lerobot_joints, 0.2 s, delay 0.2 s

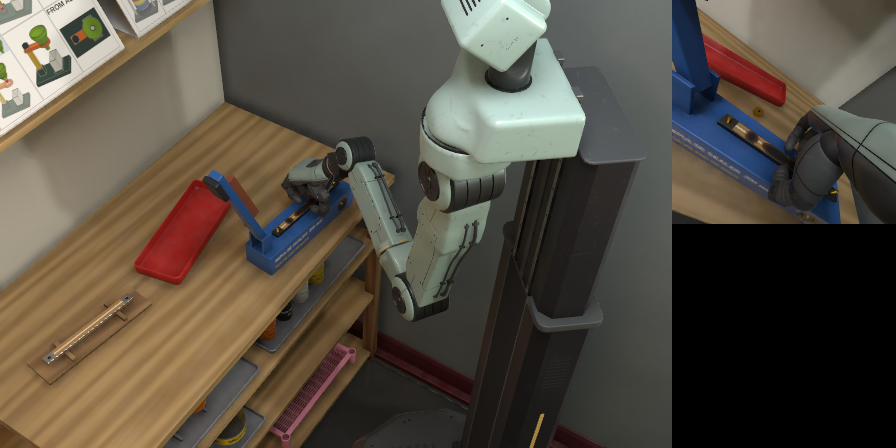R joints 73 6 109 17 -81 -26, 298 -463 64, 1 -1 -100, 70 -71 1, 16, tips 22 31 128, 23 80 130, 8 52 89, -13 48 79. Torso joints 690. Base. Camera 405 981 1531, -8 -68 -73, -99 12 0
{"j1.pos": 73.5, "j2.pos": 5.7, "j3.pos": 109.0, "j4.pos": 17.2, "j5.pos": -80.7, "j6.pos": -25.9, "grip.pos": 14, "thumb_x.pos": 22.3, "thumb_y.pos": 31.4, "thumb_z.pos": 128.4, "index_x.pos": 23.1, "index_y.pos": 79.8, "index_z.pos": 129.9, "middle_x.pos": 8.3, "middle_y.pos": 52.4, "middle_z.pos": 89.3, "ring_x.pos": -13.3, "ring_y.pos": 48.5, "ring_z.pos": 79.3, "t1.pos": 690.4, "forward.pos": 0.0, "left.pos": 0.0, "turn_left.pos": 0.0}

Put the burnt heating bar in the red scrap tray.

{"j1.pos": 73.6, "j2.pos": 5.4, "j3.pos": 108.0, "j4.pos": 17.3, "j5.pos": -79.6, "j6.pos": -26.3, "grip.pos": 14, "thumb_x.pos": 22.3, "thumb_y.pos": 32.0, "thumb_z.pos": 128.3, "index_x.pos": 23.0, "index_y.pos": 80.5, "index_z.pos": 130.1, "middle_x.pos": 8.3, "middle_y.pos": 52.5, "middle_z.pos": 89.5, "ring_x.pos": -13.3, "ring_y.pos": 48.6, "ring_z.pos": 78.5, "t1.pos": 690.3, "forward.pos": 0.0, "left.pos": 0.0, "turn_left.pos": 0.0}
